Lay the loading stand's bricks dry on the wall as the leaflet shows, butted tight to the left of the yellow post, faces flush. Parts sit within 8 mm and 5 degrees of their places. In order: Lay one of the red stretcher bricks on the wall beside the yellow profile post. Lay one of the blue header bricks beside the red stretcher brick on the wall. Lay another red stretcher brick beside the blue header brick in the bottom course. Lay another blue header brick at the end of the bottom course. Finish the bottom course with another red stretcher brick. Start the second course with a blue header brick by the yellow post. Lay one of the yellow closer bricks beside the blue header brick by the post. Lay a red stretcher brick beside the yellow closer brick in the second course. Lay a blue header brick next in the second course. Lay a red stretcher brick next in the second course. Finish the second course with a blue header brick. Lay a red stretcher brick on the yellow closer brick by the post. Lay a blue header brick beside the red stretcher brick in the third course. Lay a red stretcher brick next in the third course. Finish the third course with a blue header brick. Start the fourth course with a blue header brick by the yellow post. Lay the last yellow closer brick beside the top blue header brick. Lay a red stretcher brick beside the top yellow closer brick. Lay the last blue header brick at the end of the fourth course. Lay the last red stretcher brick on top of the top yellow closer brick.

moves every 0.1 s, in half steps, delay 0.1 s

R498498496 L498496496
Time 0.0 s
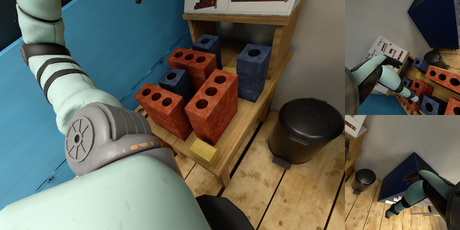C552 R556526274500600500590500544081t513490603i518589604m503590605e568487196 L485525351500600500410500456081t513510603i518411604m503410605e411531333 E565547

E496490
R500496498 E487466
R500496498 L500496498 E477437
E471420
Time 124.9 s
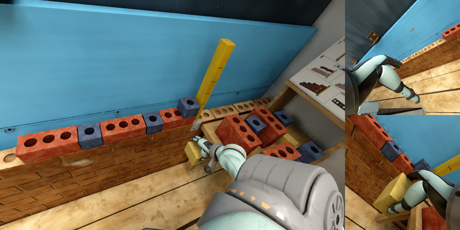C547 R556646339495599512460487591081t513496604i518592601m504590605e600603247 L388531177500600500574500433081t513510603i518411604m503410605e438528111 E451538

R446442577
R452444583
R458452588
R463458592
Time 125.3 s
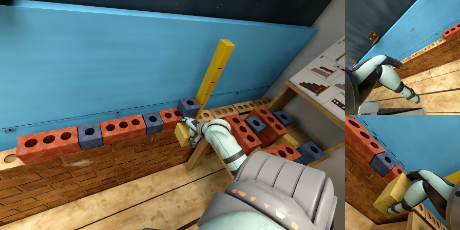C547 R543636356495599512460487591081t512496604i518591601m504590605e596610270 L388531177500600500574500433081t513510603i518411604m503410605e438529111 E451538

R469468596e465504604
R475480597
R484494587
R493504568
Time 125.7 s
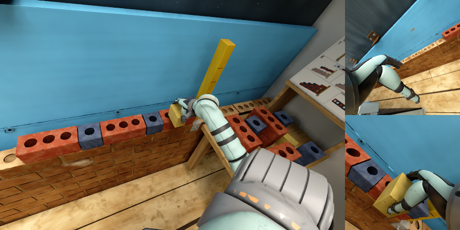C547 R534630377495599512460487591081t512496604i518591601m504590605e588610293 L388531177500600500574500433081t513510603i518411604m503410605e439529111 E451538

R500510540
R505510518
R504506504
hold
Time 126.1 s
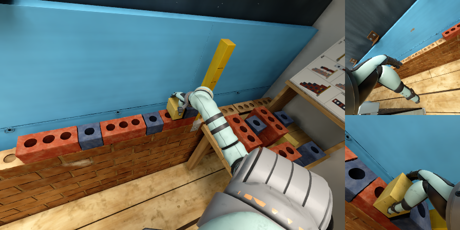C547 R533633388494599512460487591081t512496604i518591601m504590605e584609301 L388531177500600500574500433081t513510603i518411604m503410605e439529110 E451538

hold
hold
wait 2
R502490496
hold
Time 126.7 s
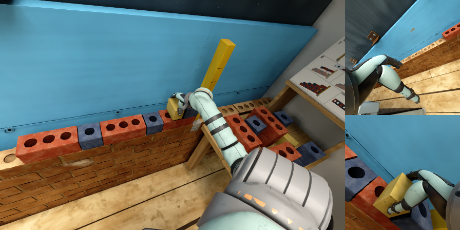C547 R533634388494599512460486591081t512496604i518591601m504590605e583609300 L388531177500600500574500433081t513510603i518411604m503410605e439529110 E451538

Rt501528499m500482501
hold
hold
R508498504498502502500
R514504509496504506500
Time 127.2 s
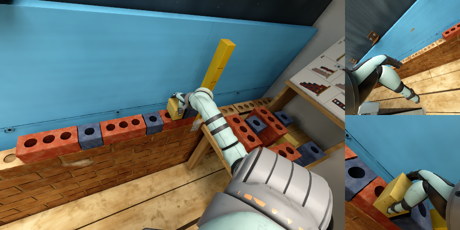C547 R533634388494599512460486591081t513496604i518591601m503589605e584609300 L388531177500600500574500433081t513510603i518411604m503410605e439529110 E451538

R512504507
R508502502
R506500500
R502502498t499521501i500483504m500486501
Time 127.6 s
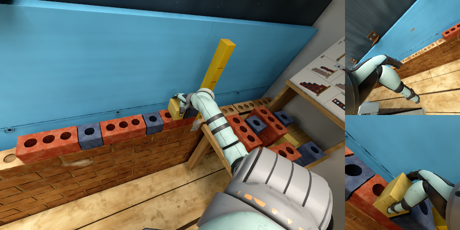C547 R536636389492599511462487592081t513496604i518591601m503589605e584609300 L388531177500600500574500433081t513510603i518411604m503410605e439529110 E451538

Rt500507501i500494502m500495501
Rt500499500i499500500m500501500
Ri500502499m500502499
Rt501500501i500502499m500502499
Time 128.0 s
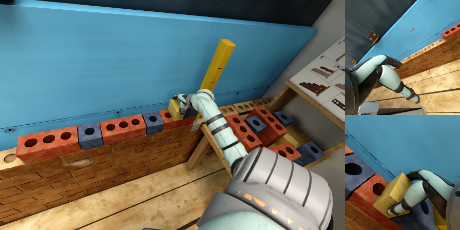C547 R536637390492599511462487592081t512494604i518593600m503590605e584609301 L388531177500600500574500433081t513510603i518411604m503410605e439529111 E451538

Rt501500501i500502499m500502499
Rt501498500i500503498m500504498
Ri499503498m500504498
Rm500502499
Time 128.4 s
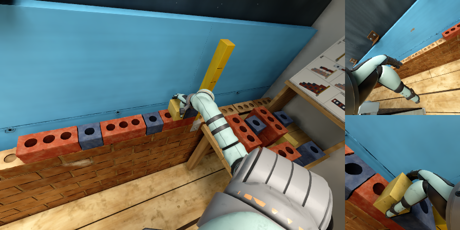C547 R536637390492599511462487592081t513489603i518597599m503594603e584609301 L388531177500600500574500433081t513510603i518411604m503410605e439529111 E451538

Rt500502500i500499500
Ri500497502m500499500
Rt500503500i500495503
Rt501504500i500495503
Rt501500500i500504499
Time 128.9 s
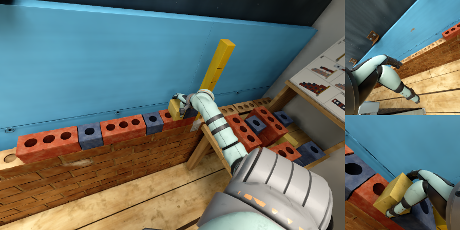C547 R536637390492599511462487592081t513492603i518594600m503595603e584609301 L388531177500600500574500433081t513510603i518411604m503410605e439529111 E451538

Rt499499500i500504499m500498501
Rt499504501i500499500m500496501
R502498500t499509502i500495502m500495501
Rt500492497i500496503m500502500
Rt500488496m500503499
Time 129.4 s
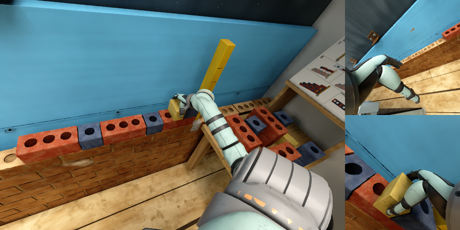C547 R536637390492599511462487592081t513494604i518595600m503591603e584609301 L388531177500600500574500433081t513510603i518411604m503410605e439529111 E451538

Rt500487495m500503499
Rt500496498i500496502
R502494498t500496498i500501499m500506497
R504484496t499497498i500502498
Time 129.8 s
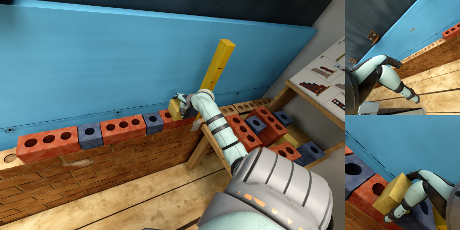C547 R536637390492599511462487592081t513482600i518597601m503595603e584609301 L388531177500600500574500433081t513510603i518411604m503410605e439529111 E451538

R510468492i500502497m500504497
R519448485t500499499i500502498
R533434474500508500500
R548428463500520500500
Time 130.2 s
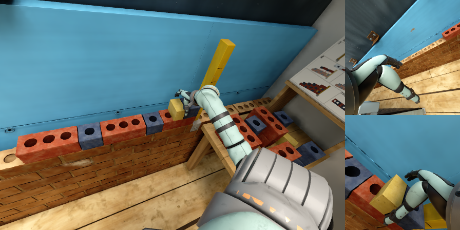C547 R539628388492599511463487592081t512480598i518598598m503600599e587607301 L388531177500600500574500433081t513510603i518411604m503410605e439529111 E451538

R556432457498528500500e531488474
R556442457498534498500e523494475
R552452461500536498500
R548458464500538498500
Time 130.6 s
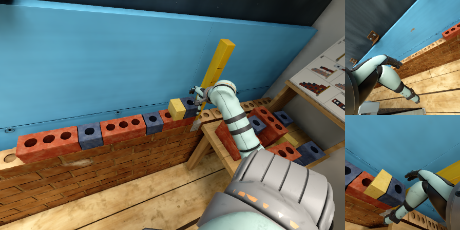C547 R551615379495599512484487598081t513480598i518599598m503600599e594604295 L388531177500600500574500433081t513510603i518411604m503410605e439529111 E451538

R546462464498538498500
R546464466498538500500
R546466468500538500500
R545468470500538498500
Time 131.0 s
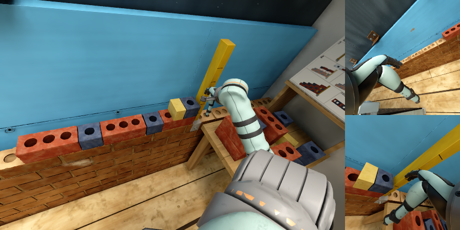C547 R561607372499599513512487598081t513480598i518599598m503600599e598603292 L388531177500600500574500433081t513510603i518411604m503410605e439529111 E451538

R545472472498538498500
R549476473498538498500
R553488479498538498500
R554502489500538498500
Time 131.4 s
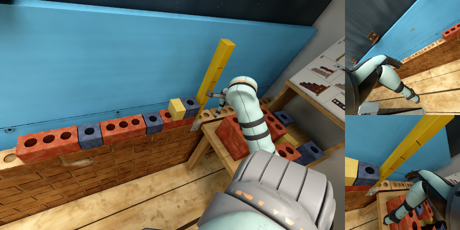C547 R572602367503599512539487591081t513480598i518599598m503600599e599602290 L388531177500600500574500433081t513510603i518411604m503410605e439529111 E451538

R556516497500540498500
R556524501498540498500
R556528501498538498500
R558530499500538498500
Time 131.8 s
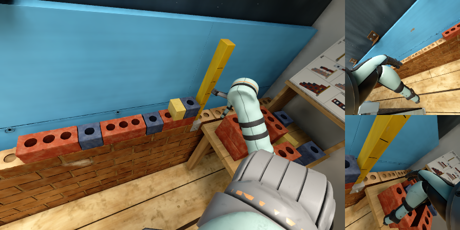C547 R584606367507599510564488576081t513480598i518599598m503600599e597604289 L388531177500600500574500433081t513510603i518411604m503410605e438529111 E451538

R562532499500538498500
R566534499500538498500
R572540496500536498500
R580546496500536498500
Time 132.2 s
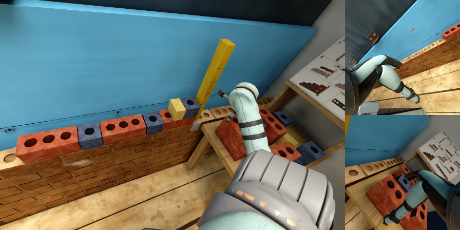C547 R598613367511599507583487554081t513480598i518599598m503600599e596606288 L388531177500600500574500433081t513510603i518411604m503410605e439529111 E451538

R578546496500528498500
R568546497502514498500e531478476
R552540495e529476477
R530528496500500500500e515488485
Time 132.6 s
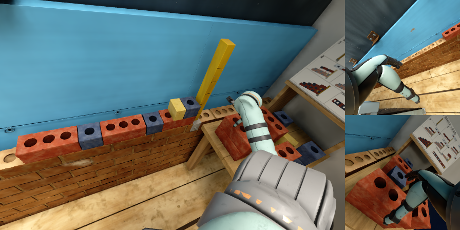C547 R614624367513599505591486540081t513480598i518599598m503600599e600604285 L388531177500600500574500433081t513510603i518411604m503410605e438529111 E451538

R514516497e508494494
hold
hold
hold
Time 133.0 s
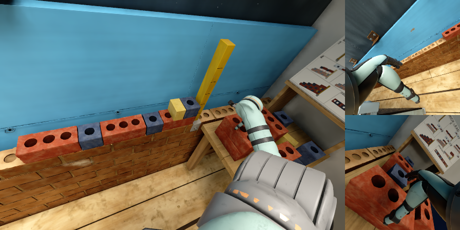C547 R616627367513599505591487540081t513480598i518599598m503600599e602602283 L388531177500600500574500433081t513510603i518411604m503410605e438529111 E451538

hold
R500506498
R500516498
R500532498502500500500
R500544498
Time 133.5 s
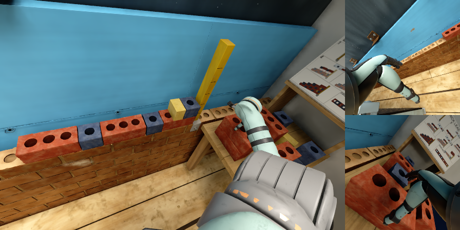C547 R616629367513599505591487540081t513480598i518599598m503600599e602602282 L388531177500600500574500433081t513510603i518411604m503410605e438529111 E451538

R500542498
R502536500
R500526500
R500514498
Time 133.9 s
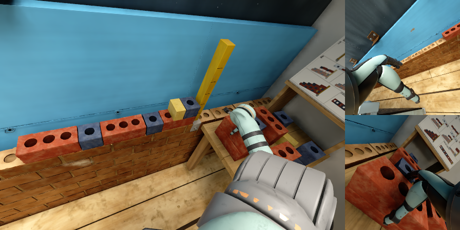C547 R616639367513599506591486540081t513480598i518599598m503600599e601604281 L388531177500600500574500433081t513510603i518411604m503410605e438529111 E451538

hold
R502500498
R500500500t500502502i500501500m500498502
Rt500505502m500496503
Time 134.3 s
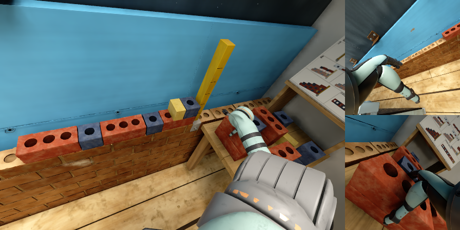C547 R616641367513599506591486540081t513480598i518600598m503600599e601604281 L388531177500600500574500433081t513510603i518411604m503410605e438529111 E451538

Rt500504502m500495503
Ri500499500m500494503
Rm500495503
Rm500495502
